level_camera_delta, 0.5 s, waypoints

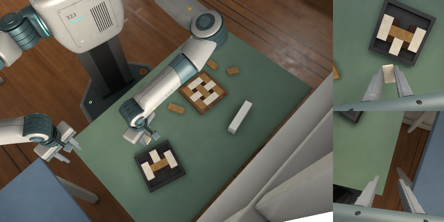R -437 986 298, 0 100 0, -63 0 -78, 51. L -169 1034 363, 0 100 1, -55 1 -83, 28. Base. Camera 1096, -8 90 42, 100 8 0

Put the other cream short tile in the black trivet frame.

R500500500 L556502393499546500494 B500500500
